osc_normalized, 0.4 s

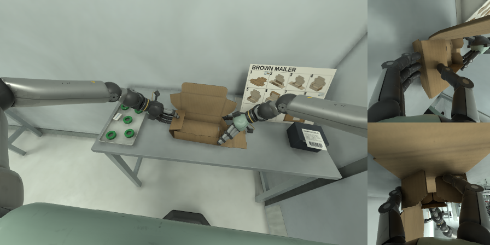R 577 -128 34, 2 71 -71, -100 6 4, 126, tips 0 -65 148, 23 37 147, 0 89 139, -23 101 131. L 592 118 73, 19 -73 -66, -29 -68 67, 32, tips 0 26 145, 23 -25 147, 0 -24 147, -23 -24 147. Base. Camera 130 9 619, 62 7 -78, 12 -99 0

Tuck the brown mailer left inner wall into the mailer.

[0.000, 0.000, 0.000, 0.000, 0.000, 0.000, -1.00, 0.000, -0.168, -0.071, 0.000, -0.014, -0.007, 0.006, 0.005, -0.001, 0.000, 0.002, -0.001, 0.000, 0.000, 0.000, 0.000, 0.000, 0.000, 0.48, 0.000, 0.000, 0.000, 0.000, 0.000, 0.000, 0.000, 0.000, 0.000, 0.000, 0.000, 0.000, 0.000, 0.000, 0.000]
